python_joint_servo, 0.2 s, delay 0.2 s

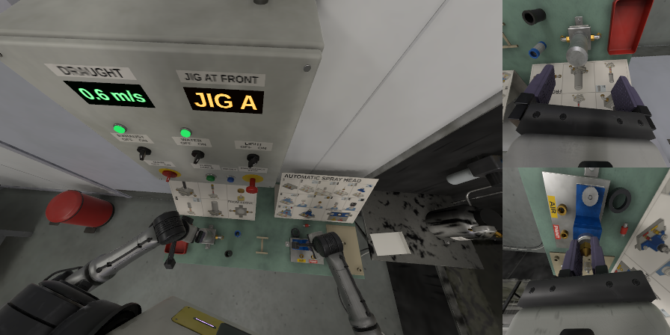R joints -4 29 -30 104 23 -86 92, 319 -236 106, 0 0 -100, 86 51 0, 17. L joints -25 40 -18 141 26 -99 41, 195 265 245, 0 0 -100, 0 100 0, 94. Torso joints 517. Base. Camera 218 20 938, 41 14 -90, 32 -95 0
right.servo_j([-0.070, 0.507, -0.524, 1.823, 0.399, -1.496, 1.613])
right.gripper.move(0.017)
left.servo_j([-0.443, 0.703, -0.312, 2.461, 0.446, -1.736, 0.721])
left.gripper.move(0.094)
torso.move(0.517)
base.move(0.000, 0.000, 0.000)

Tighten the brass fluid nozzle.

right.servo_j([-0.140, 0.369, -0.350, 1.821, 0.295, -1.554, 2.028])
right.gripper.move(0.008)
left.servo_j([-0.441, 0.701, -0.314, 2.461, 0.445, -1.737, 0.722])
